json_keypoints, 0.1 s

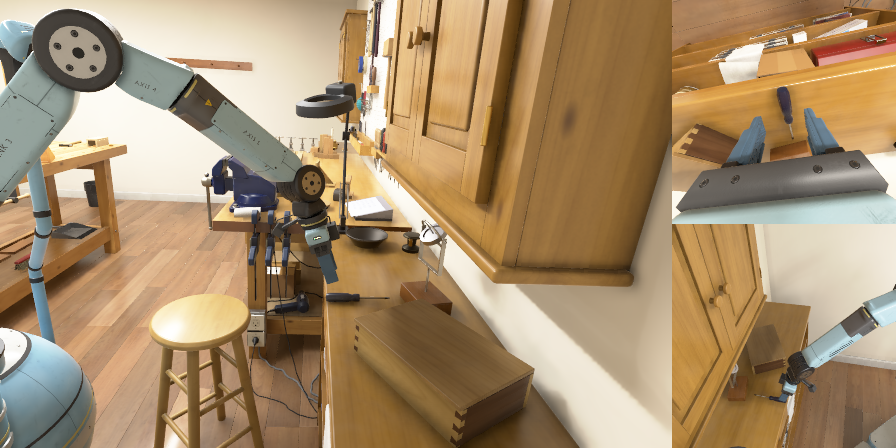R 523 661 80, 24 24 -94, -71 71 0, 55. Camera 1090 24 474, -63 72 -31, 74 67 5
{"arm": {"points": [493.8, 632.1, 192.9, 549.2, 634.1, 80.0, 495.8, 687.3, 79.9]}}

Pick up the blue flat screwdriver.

{"arm": {"points": [499.9, 639.5, 169.6, 554.3, 642.5, 56.7, 503.0, 693.6, 56.6]}}
